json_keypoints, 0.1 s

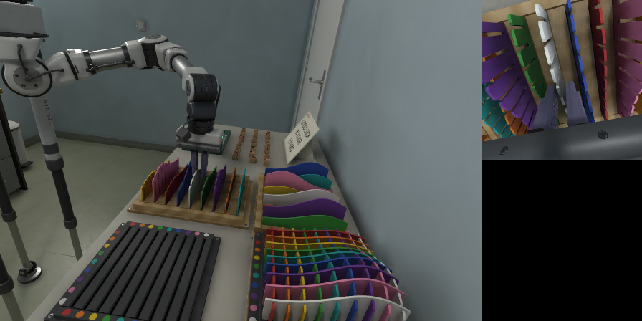R 748 -83 53, 0 0 -100, -100 2 0, 12. Base. Camera 885 -706 397, -4 90 -43, 99 9 10
{"arm": {"points": [747.9, -82.6, 172.8, 763.7, -83.2, 52.7, 731.4, -82.7, 52.8]}, "base": [0.0, 0.0, 0.000]}

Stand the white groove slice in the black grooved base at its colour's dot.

{"arm": {"points": [747.8, -82.6, 173.8, 757.7, -83.1, 53.8, 737.4, -82.7, 53.9]}, "base": [0.0, 0.1, 0.000]}
